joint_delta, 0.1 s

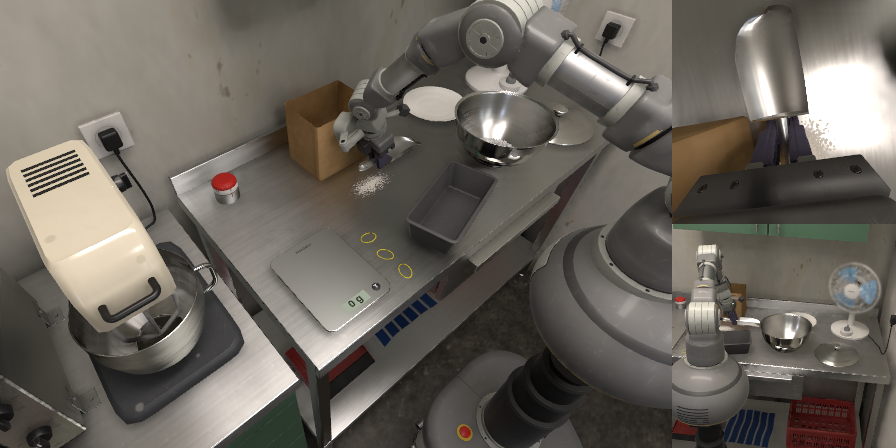R joints -12 67 -5 73 -20 41 -64, 633 25 32, 7 -30 -95, -100 0 -7, 17. Torso joints 281. Camera 51 649 734, 51 -42 -75, -64 -77 0

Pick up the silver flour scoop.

R527432523548513503477483
